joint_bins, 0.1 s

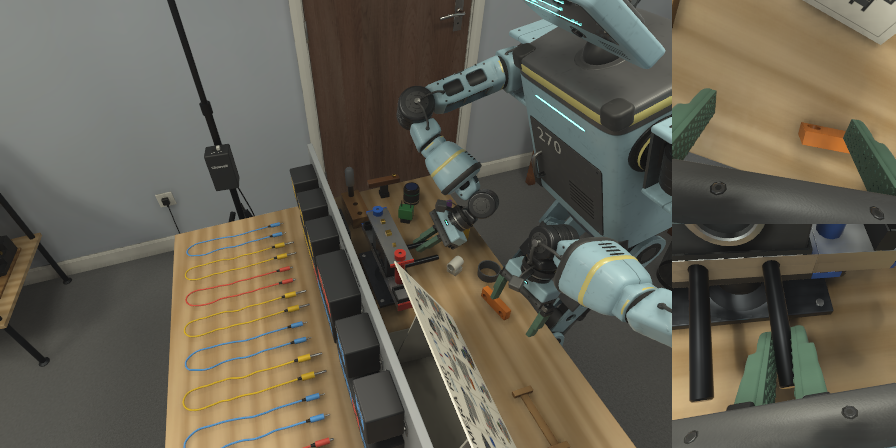R joints 103 5 -128 113 -151 95 119, 435 -57 60, 74 -18 -65, 0 -96 26, 13. L joints 94 59 -106 142 45 -81 -80, 328 236 87, 26 5 -97, 19 -98 0, 106. Torso joints 452. Base. Camera 790 719 937, -12 -73 -68, -96 25 -9

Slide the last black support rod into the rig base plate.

128 128 128 129 127 128 129 0 127 126 128 128 127 127 130 245 128 128 128 128
